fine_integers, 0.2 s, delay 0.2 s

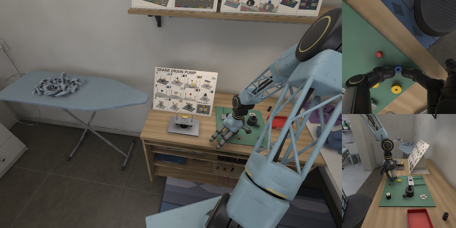R 528 -313 822, 0 0 -100, -28 96 0, 13, tips 0 -21 158, 30 117 162, 0 15 160, -30 116 164. Camera 19 183 1639, 68 -17 -71, -24 -97 0
52805,-31302,82185,4370,-31065,-37,1289,0,-2090,15802,3034,11722,16227,0,1529,15995,-3034,11586,16430

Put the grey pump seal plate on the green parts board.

52859,-31168,85466,4235,-31083,-36,3958,0,-3473,15805,3034,12361,15761,0,3074,15993,-3034,12426,15767
